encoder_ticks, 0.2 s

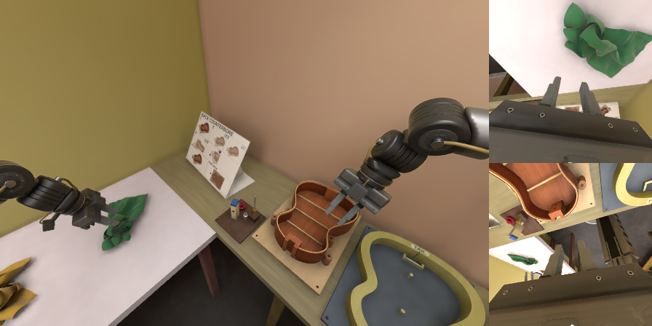R joints 106 41 -101 109 -66 30 -152, 464 -182 1123, -21 39 -90, -70 -70 -14, 28. L joints 14 78 -12 107 -72 -5 52, 443 516 994, 34 -21 -92, 79 59 16, 37. Torso joints 832. Base. Camera 135 14 1540, 77 12 -63, 15 -99 0
3249,2512,898,3293,1296,2391,317,28,2205,2935,1906,3264,1231,1987,2637,37,832,0,0,2048

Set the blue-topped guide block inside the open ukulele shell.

3248,2512,897,3293,1297,2389,316,28,2276,2878,1821,3272,1238,1933,2549,37,833,0,0,2048
